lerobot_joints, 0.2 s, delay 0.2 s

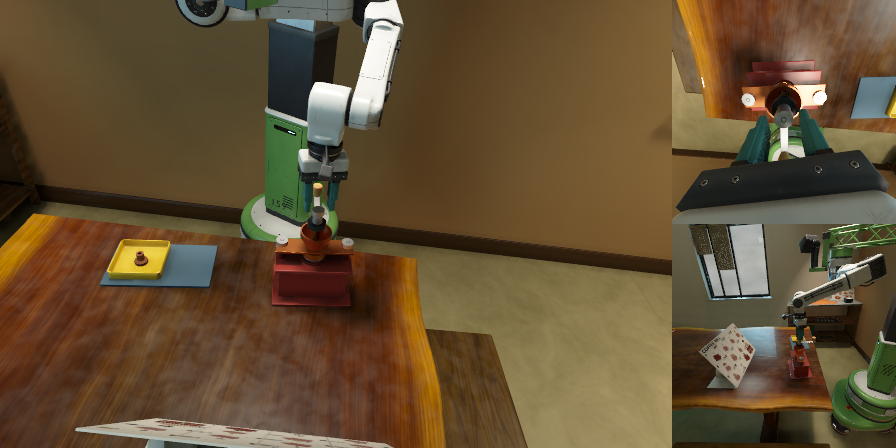R joints -124 96 112 107 -90 -67 156, 446 395 255, 0 0 -100, 68 -74 0, 42. Torso joints 539. Base. Camera 1128 752 800, -72 -33 -61, -49 87 11
{"j1.pos": -124.5, "j2.pos": 96.3, "j3.pos": 111.8, "j4.pos": 107.3, "j5.pos": -89.5, "j6.pos": -67.2, "j7.pos": 155.7, "grip.pos": 44, "t1.pos": 538.8, "forward.pos": 0.0, "left.pos": 0.0, "turn_left.pos": 0.0}

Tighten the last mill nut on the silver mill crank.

{"j1.pos": -127.0, "j2.pos": 101.4, "j3.pos": 108.4, "j4.pos": 113.1, "j5.pos": -93.5, "j6.pos": -68.7, "j7.pos": 119.7, "grip.pos": 87, "t1.pos": 539.1, "forward.pos": 0.0, "left.pos": 0.0, "turn_left.pos": 0.0}
